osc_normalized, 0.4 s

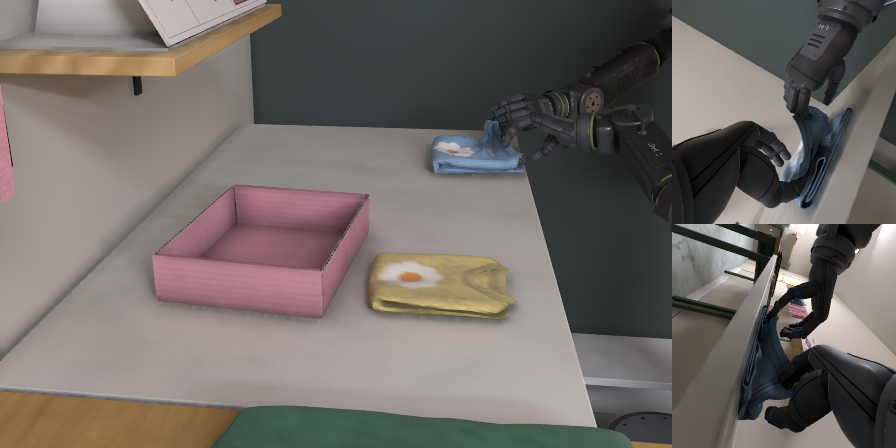R 491 -161 48, 91 22 -36, -8 93 37, 32, tips 13 17 104, 17 61 105, 3 62 105, -11 61 102, -23 63 92. L 445 -57 39, 72 4 -70, -67 32 -67, 27, tips 13 -19 104, 17 -59 105, 3 -59 105, -11 -58 102, -23 -60 92. Base. Camera 342 1315 429, 28 -89 -37, -95 -30 -1

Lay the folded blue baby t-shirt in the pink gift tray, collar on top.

[-0.156, -0.088, 0.006, -0.003, 0.020, 0.000, 0.25, 0.000, 0.000, 0.000, 0.000, 0.000, 0.000, 0.000, 0.000, 0.000, 0.000, 0.000, 0.000, 0.000, 0.000, 0.000, -0.118, -0.001, 0.000, 0.005, 0.006, -0.007, 0.38, 0.000, 0.000, 0.000, 0.001, 0.006, 0.004, 0.000, 0.000, 0.000, 0.000, 0.000, 0.000, 0.000, 0.000, 0.000, 0.000, 0.000, 0.000]
